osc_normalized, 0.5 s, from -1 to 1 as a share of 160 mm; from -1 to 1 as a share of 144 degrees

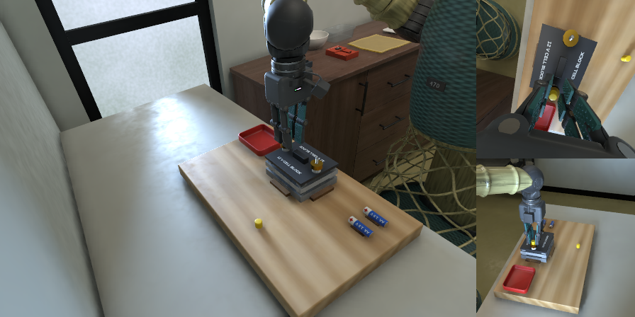R 716 85 134, 0 0 -100, 98 19 0, 21. Camera 982 591 504, -22 -77 -60, -93 35 -11

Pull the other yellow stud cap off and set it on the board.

[-0.003, 0.003, -0.057, 0.000, 0.000, 0.000, 0.63]
